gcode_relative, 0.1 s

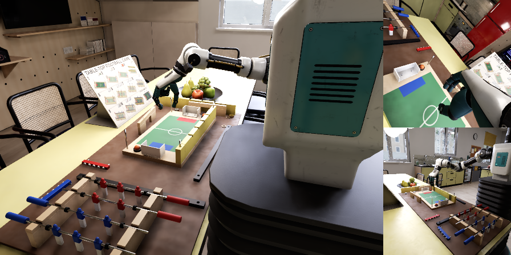R 458 -401 921, -2 -2 -100, 94 35 -2, 37, tips 15 21 124, 24 73 125, 6 73 126, -10 41 66, -21 39 60. Base. Camera 84 465 1286, 27 -85 -45, -95 -30 0

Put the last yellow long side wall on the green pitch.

G91 G1 X-0.4 Y-2.8 Z-1.0 A0.2 B0.0 C0.0 S36.3
M100 (base) 2.4 -7.8 0.0
